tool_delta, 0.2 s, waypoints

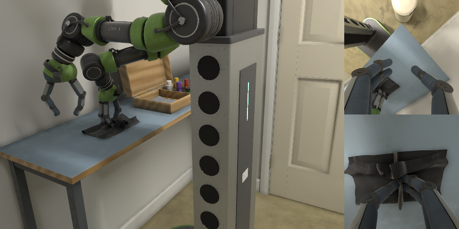R -251 421 1139, -2 100 -4, -52 -4 -85, 0, tips 0 -11 145, 12 5 147, -12 7 147. L -321 281 882, 0 100 1, -99 0 -12, 40, tips 0 29 146, 12 -28 147, -12 -27 147. Base. Camera 443, -1 33 94, 100 4 0

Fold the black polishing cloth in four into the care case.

R501498466486501488500t500521489i500485493m500484492 L500500500500500500499t500499500i500499500m500500500 B500500500
